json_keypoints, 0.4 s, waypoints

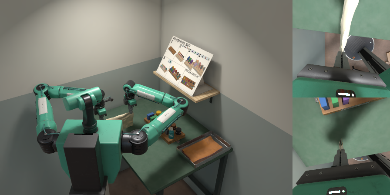R 526 -169 187, 0 0 -100, -86 -51 0, 3. L 410 21 185, 1 0 -100, -86 -51 0, 3. Base. Camera -1059 -337 1321, 84 3 -54, 3 -100 -1
{"right": {"points": [525.6, -169.3, 306.6, 535.3, -163.1, 186.6, 516.0, -174.6, 186.5]}, "left": {"points": [409.7, 21.9, 304.8, 400.7, 15.5, 184.8, 420.2, 27.1, 184.9]}, "base": [0.0, 0.0, 0.000]}

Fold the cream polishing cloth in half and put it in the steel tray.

{"right": {"points": [525.8, -169.2, 306.6, 536.1, -162.6, 186.6, 515.3, -175.1, 186.6]}, "left": {"points": [409.7, 22.0, 304.9, 399.4, 14.9, 184.9, 421.4, 27.9, 184.9]}}
